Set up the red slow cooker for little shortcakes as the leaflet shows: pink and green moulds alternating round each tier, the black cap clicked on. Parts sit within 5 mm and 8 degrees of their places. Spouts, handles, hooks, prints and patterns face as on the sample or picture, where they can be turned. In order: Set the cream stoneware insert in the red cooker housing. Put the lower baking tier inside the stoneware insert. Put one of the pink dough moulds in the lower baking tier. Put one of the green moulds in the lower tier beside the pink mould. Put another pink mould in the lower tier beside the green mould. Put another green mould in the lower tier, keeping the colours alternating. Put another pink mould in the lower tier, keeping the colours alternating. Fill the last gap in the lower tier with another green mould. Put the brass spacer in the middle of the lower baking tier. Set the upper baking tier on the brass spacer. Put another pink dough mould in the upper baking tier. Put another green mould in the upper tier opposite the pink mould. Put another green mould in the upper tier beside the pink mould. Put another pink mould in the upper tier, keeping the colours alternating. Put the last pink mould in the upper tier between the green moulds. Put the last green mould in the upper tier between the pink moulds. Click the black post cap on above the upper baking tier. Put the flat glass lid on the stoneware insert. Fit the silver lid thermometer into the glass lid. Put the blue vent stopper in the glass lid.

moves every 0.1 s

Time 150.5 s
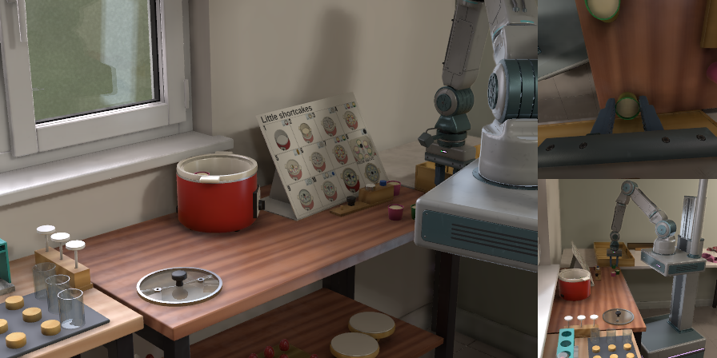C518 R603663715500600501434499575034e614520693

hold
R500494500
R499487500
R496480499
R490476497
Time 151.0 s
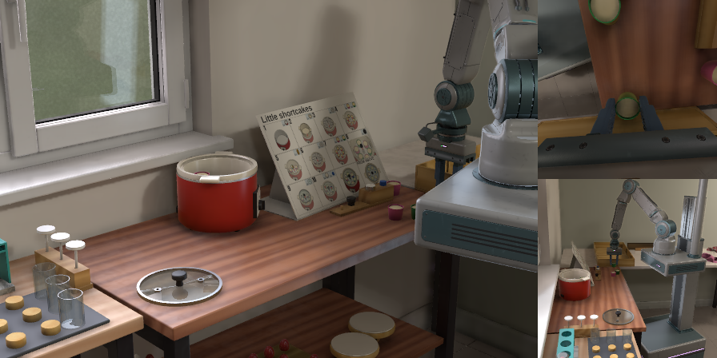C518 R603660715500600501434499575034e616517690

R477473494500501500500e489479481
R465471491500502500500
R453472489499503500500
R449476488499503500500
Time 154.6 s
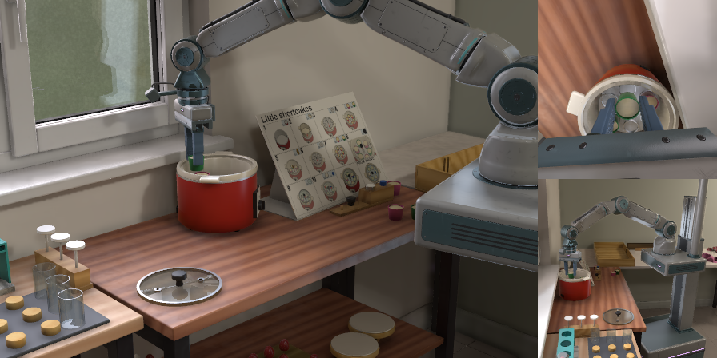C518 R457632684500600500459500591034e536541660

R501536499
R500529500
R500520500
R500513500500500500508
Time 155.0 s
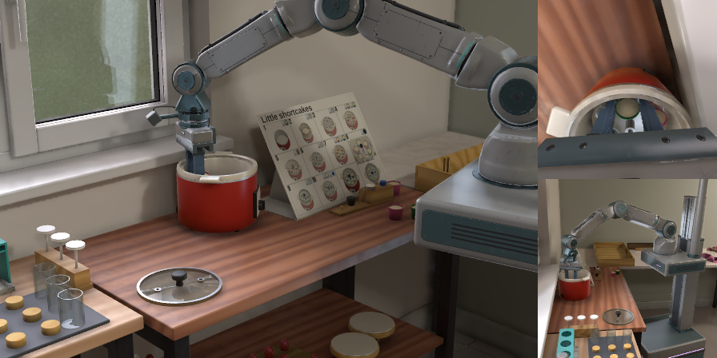C518 R457643684500600500459500591039e533547661

R500506500
hold
hold
R501500500
hold
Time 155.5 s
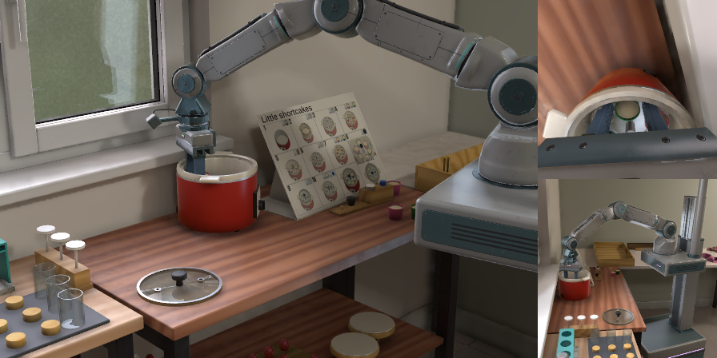C518 R457644684500600500459500591042e533548661

hold
hold
R500493500
R500486500
R504475501
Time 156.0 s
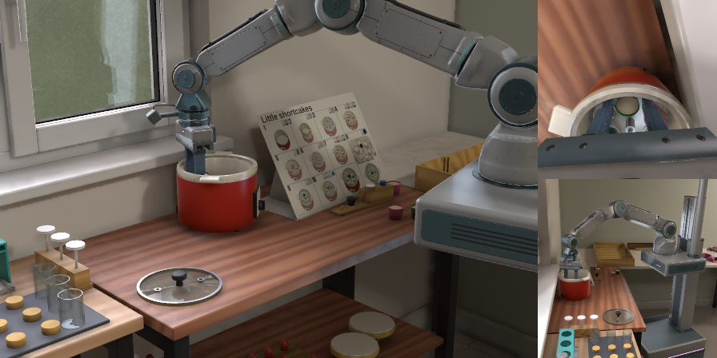C518 R457641684500600500459500591042e534547661

R510469501500500500505
R524468502
R538473504
R550482506
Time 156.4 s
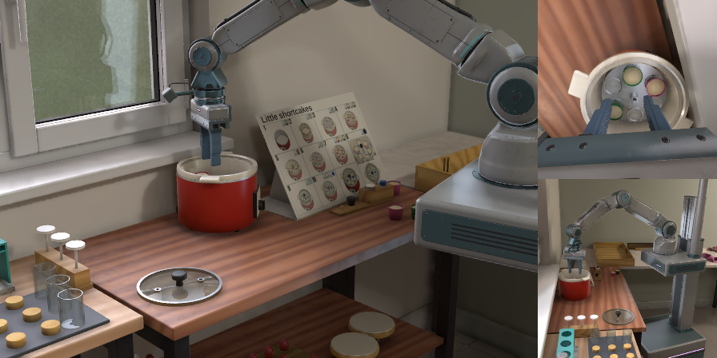C518 R468629685500600500459500591047e541533662

R555490505
R558499504
R558504505
R557508505
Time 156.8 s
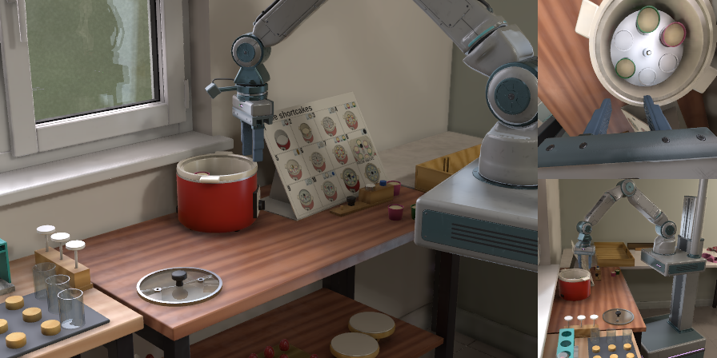C518 R491629687500600500459500591047e555518663

R556511505
R556513504
R556515505500500500500
R555517505
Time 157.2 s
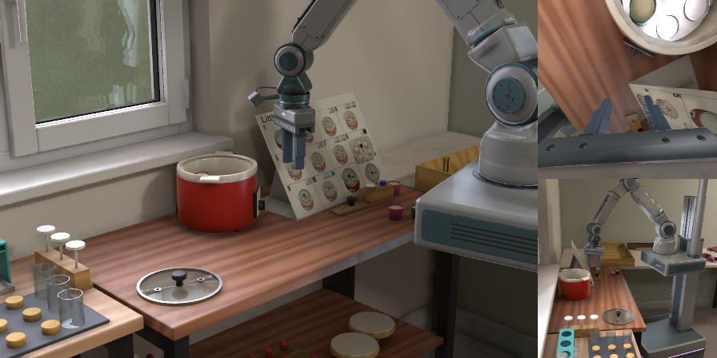C518 R513635688499600500459500591047e565511664

R555518505
R554519505
R554520504
R553521504
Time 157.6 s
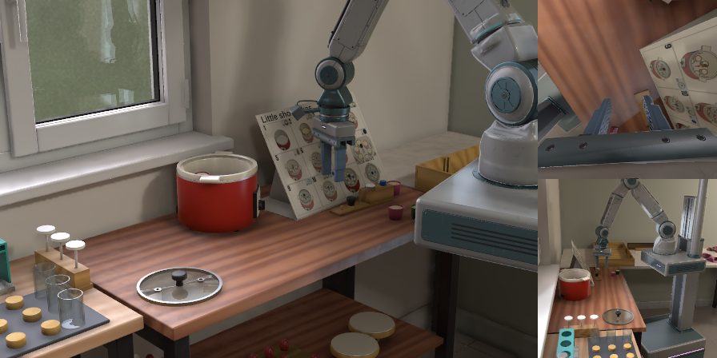C518 R535643689500600500459500591047e573508668

R553521505
R553521505
R553521505
R550520504
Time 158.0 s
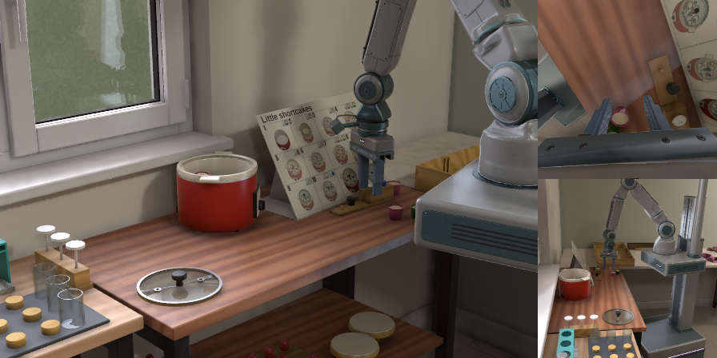C518 R556651691500600500459500591047e578509673

R544518503
R532513502
R520508501
R509503501
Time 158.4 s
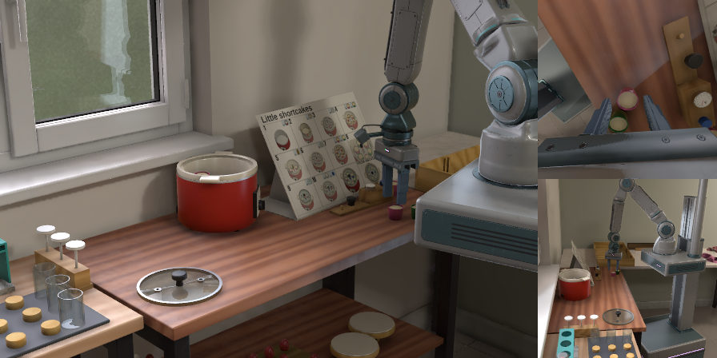C518 R568656691500600500459500591047e581512678

hold
hold
hold
R502507502
R504514503
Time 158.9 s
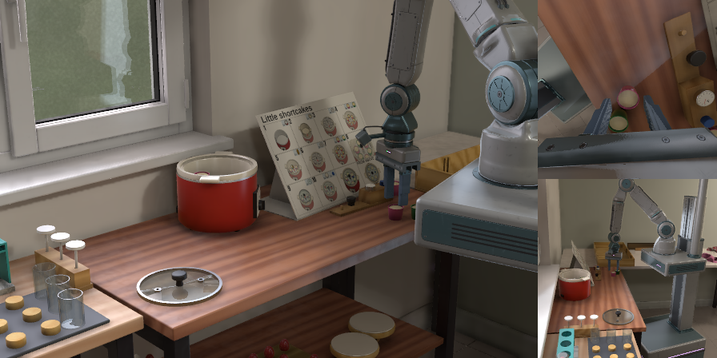C518 R569658692500600500459500591047e581513678

R503518503
R501516501
R501510500
hold
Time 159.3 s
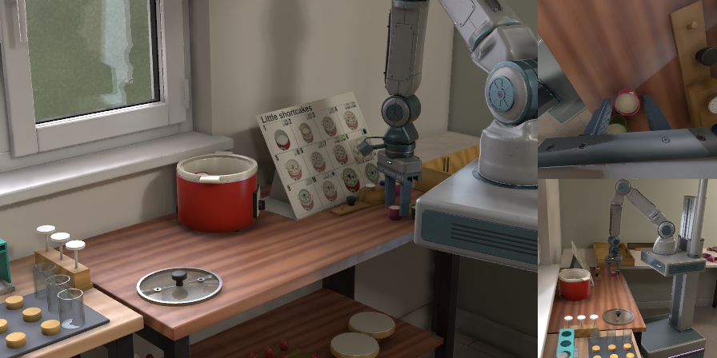C518 R570663692500600500459500591047e577518682

R500500500
R499499500501500500485
hold
hold
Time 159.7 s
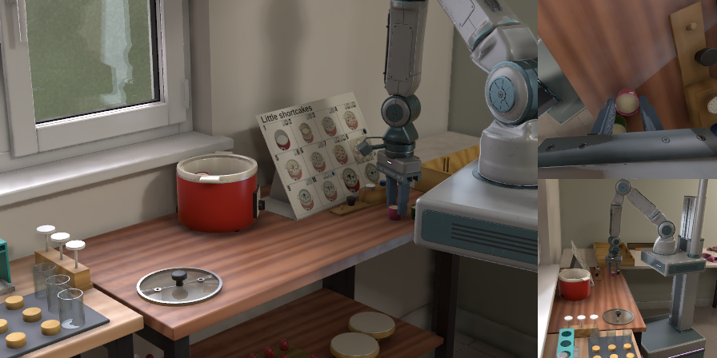C518 R569663692500600501459499591034e576518681

hold
R500500500500500500497
R500500500
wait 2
R500494500500500500496
R499486500500500500508
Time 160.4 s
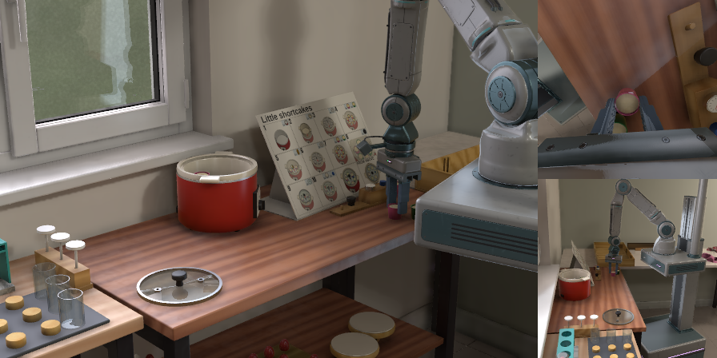C518 R569662692500600501459499591034e577517681

R496473500
R490465500
R477462500
R463465499499500500500
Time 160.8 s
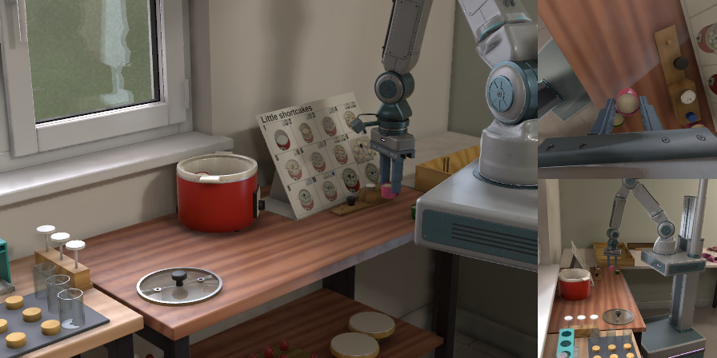C518 R563648692500600501459499591034e584508674

R452470498
R448474498
R447477498
R446479498
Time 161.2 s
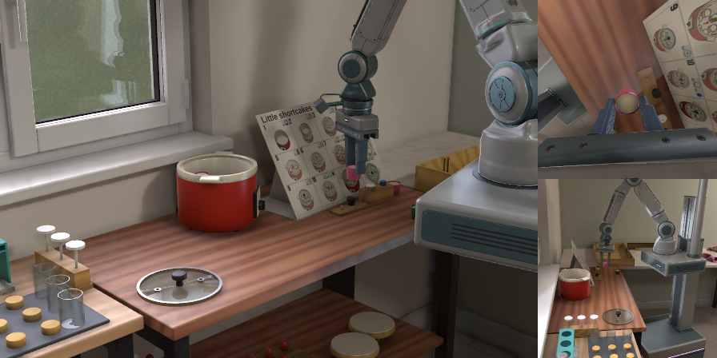C518 R543638692500600500459500591034e582504668

R445481498
R445483499
R445484500
R444484500
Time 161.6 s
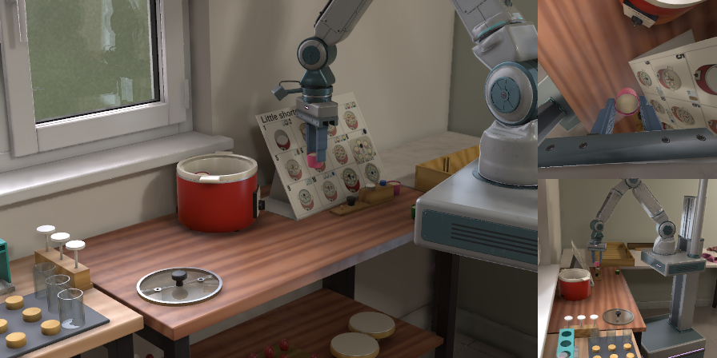C518 R521631692500600500459500591034e574507666

R443485500
R444487501
R446490502
R447492503
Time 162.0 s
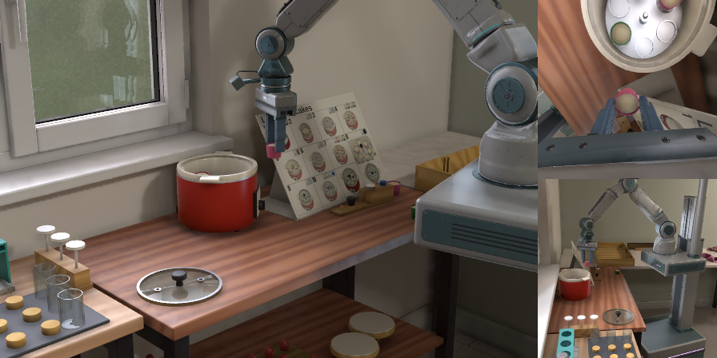C518 R499626693500600500459500591034e564513666

R449496503
R453499503
R466501502
R479501501
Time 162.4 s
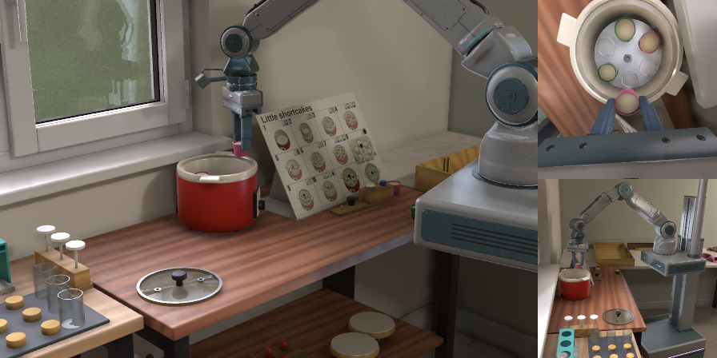C518 R482625694500600500459500591034e553522667

R491501501
hold
hold
hold
R501505501
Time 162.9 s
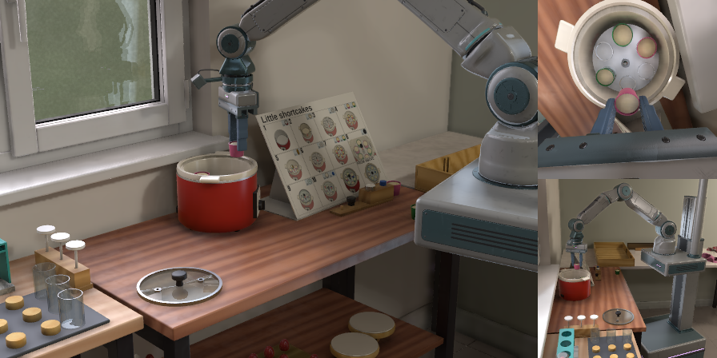C518 R481625694500600500459500591034e552524667

R501513500
R501525500
R501534500
R501535500
